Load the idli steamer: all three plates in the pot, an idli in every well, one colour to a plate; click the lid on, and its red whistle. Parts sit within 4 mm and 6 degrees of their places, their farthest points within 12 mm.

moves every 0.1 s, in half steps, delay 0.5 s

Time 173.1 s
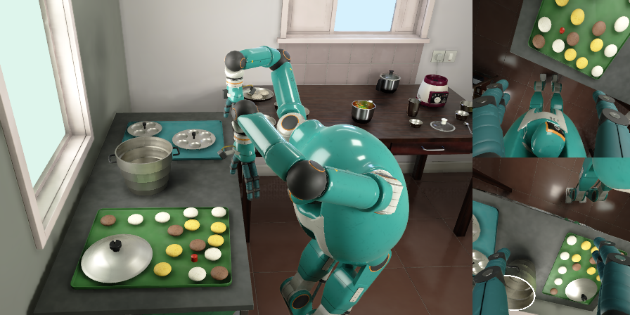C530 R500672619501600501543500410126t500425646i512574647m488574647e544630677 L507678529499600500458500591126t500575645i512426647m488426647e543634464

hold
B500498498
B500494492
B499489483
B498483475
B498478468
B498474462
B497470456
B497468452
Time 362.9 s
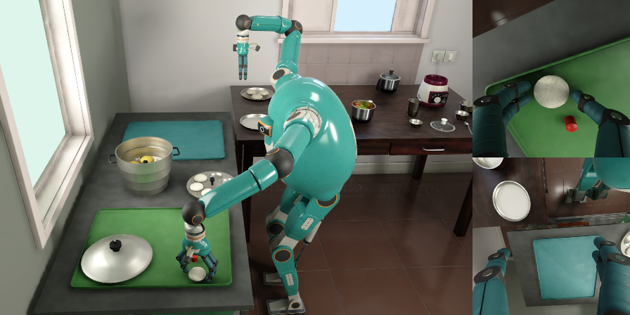C530 R509672760501600500505500400126t500425646i512574647m488574647e571629798 L471747503500600500405500533064t500541645i512460647m488460646e535666536

Lt500495500i500505500m500505500
Lt500496500i500505500m500505500
Li500502500m500502500
L500492503
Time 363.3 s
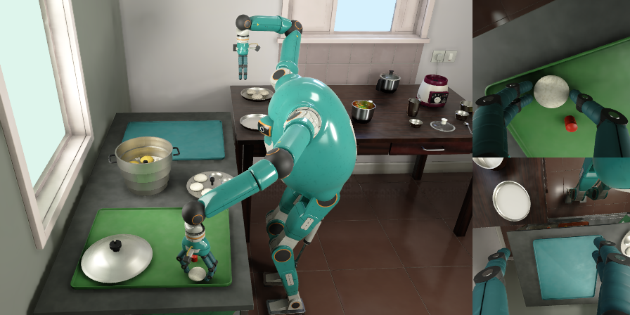C530 R509672760501600500505500400126t500425646i512574647m488574647e571629798 L471747503500600500405500533055t500536645i512464647m488464647e535666536

L500476507t500497499
L501464526500504500500t500496499i500503499m500503499
L502460554500508500500i500504499
L503462580500512500500
L507472595502514501500
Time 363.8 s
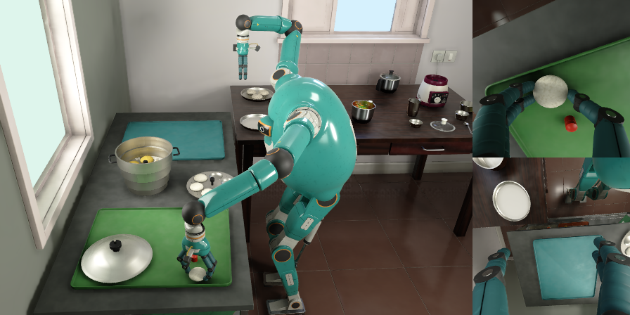C530 R509672760501600500505500400126t500425646i512574647m488574647e571629798 L471746503500600500405500533048t500533646i512467647m488468647e535665536

L507482602502514501500
L505490604501514498500
L506494606501516498500
L507494605501516498500
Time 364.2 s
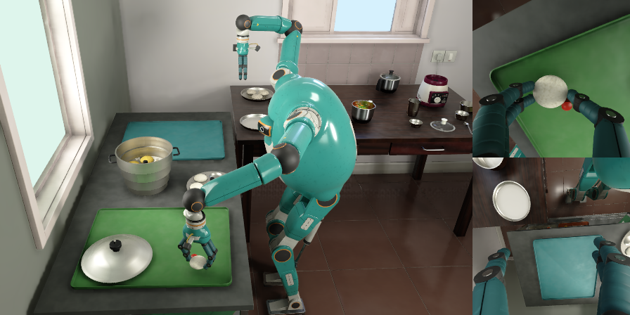C530 R509672760501600500505500400126t500425646i512574647m488574647e571629798 L472738514500600499407500538048t500533645i512468647m488468646e541659535

L505494604501514498500
L504496605502516501500
L505496604502516501500e481498506
L505496604501514498500
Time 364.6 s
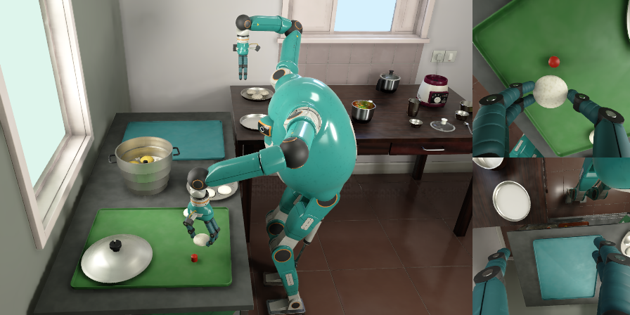C530 R509672760501600500505500400126t500425646i512574647m488574647e571629798 L473735537500600500412500548047t500533645i512468647m488468646e545655535

L504494605501514498500
L505496604503516500500
L505496604502516501500
L506494606500514500500
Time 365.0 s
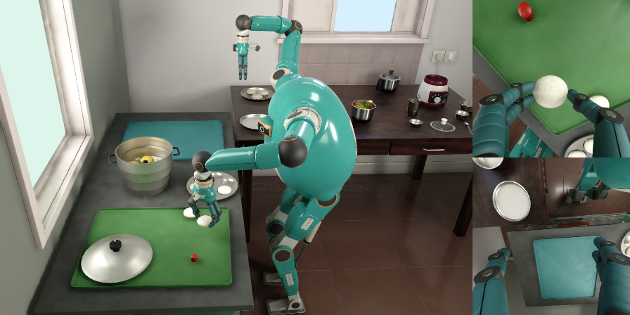C530 R509672760501600500505500400126t500425646i512574647m488574647e571629798 L475734560500600500419500558047t500533645i512468647m488468646e543655535

L505496604500514500500e437510525
L505496604501516498500
L505494604501516498500
L505494604502514501500
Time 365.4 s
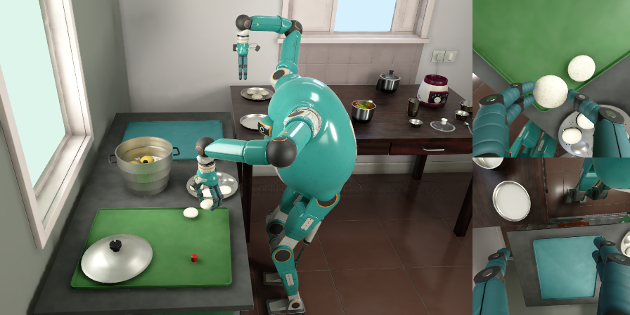C530 R509672760501600500505500400126t500425646i512574647m488574647e571629797 L476733584500600500426500567047t500533645i512468647m488468646e533657538

L505496604502514501500
L507498602501514498500
L505498598501514498500
L504500592502514501500e438508566
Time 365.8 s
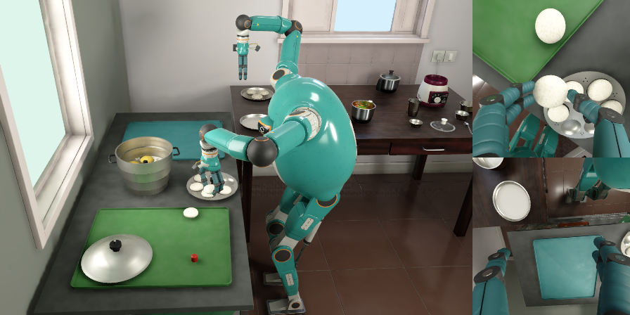C530 R509672760501600500505500400126t500425646i512574647m488574647e571629797 L478732607500600500435500576047t500533645i512468647m488468646e518661545

L504504585502512501500e446506570
L504508575500510500500
L505512561500510500500
L503518540
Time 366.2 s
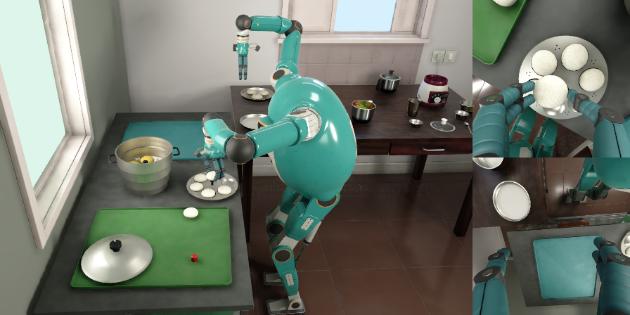C530 R509672760501600500505500400126t500425646i512574647m488574647e571629797 L479731629500600500443500582047t500533645i512468647m488468646e501665558

L500516520503502500500
L500508507
hold
hold
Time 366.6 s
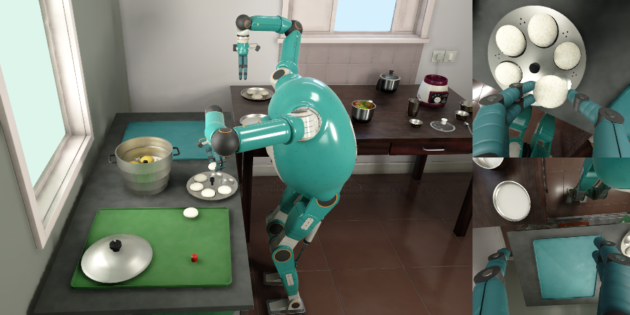C530 R509672760501600500505500400126t500425646i512574647m488574647e571629798 L480733646500600500450500587047t500533645i512468647m488468646e491667572

L500512500
L502526501
L502538501
L500546503499500502500
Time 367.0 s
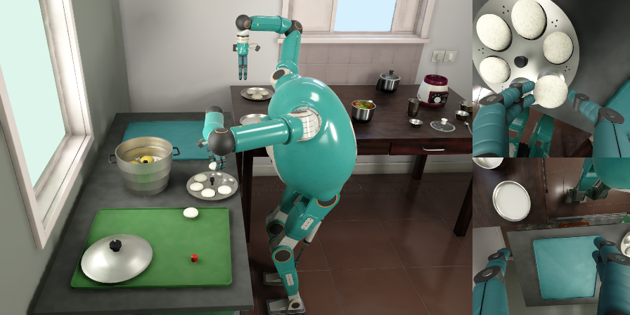C530 R509672760501600500505500400126t500425646i512574647m488574647e571629798 L480735649500600501451499587047t500533645i512468647m488468646e490669574

L500540503
L502528501
L500514500500500500500
hold
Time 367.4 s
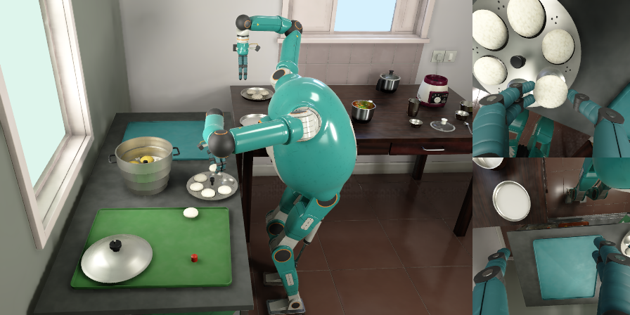C530 R509672760501600500505500400126t500425646i512574647m488574647e571629798 L480740649500600501451499587047t500533645i512468647m488468646e489672575

hold
hold
Lt500498500i500501500m500501500
Lt500499500i500500501m500500501
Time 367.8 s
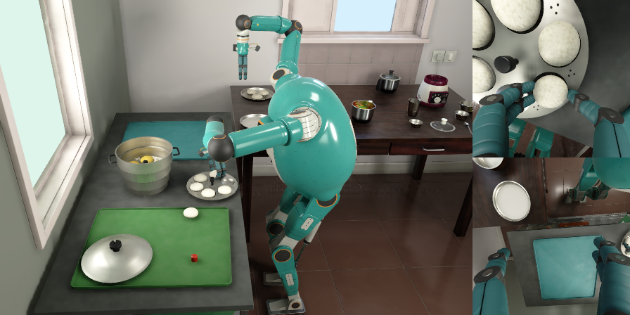C530 R509672760501600500505500400126t500425646i512574647m488574647e571629798 L480746650500600500451500587047t500533645i512468646m488468646e489676576

Lt500502500i500498500m500498500
Lt500503500i500497500m500497500
Lt500503500i500496500m500496500
Lt500503500
hold
Lt500502500i500497500m500497500
L500494497t500502500i500497500m500497500
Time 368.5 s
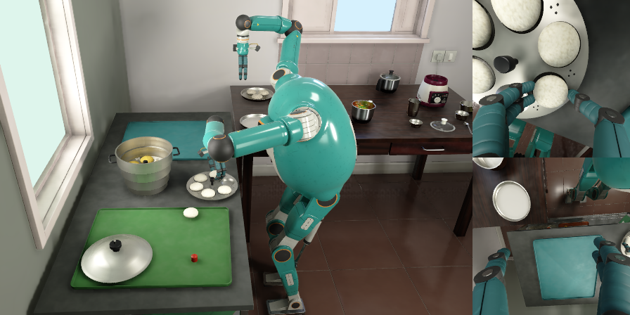C530 R509672760501600500505500400126t500425646i512574647m488574647e571629798 L480746650500600500451500587050t500534646i512467646m488467646e489676576

L498480493
L493460480497496500500t500501500i500499500m500499500
L487448460495492504500i500501500
L481450439492486504500m500501500
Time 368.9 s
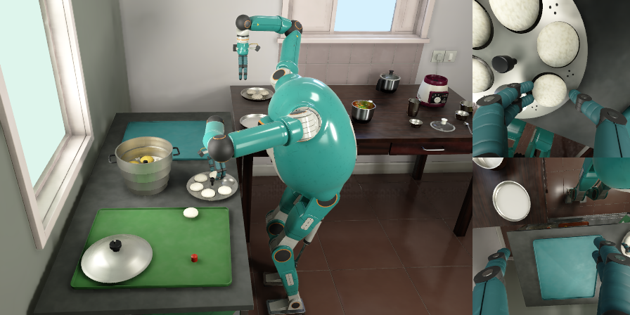C530 R509672760501600500505500400126t500425646i512574647m488574647e571629798 L480746650500600500451500587054t500537645i512465646m488465646e489676576

L475462419491482506500e533458452
L473476408488480506500
L471486404487478508500
L470492403487478508500
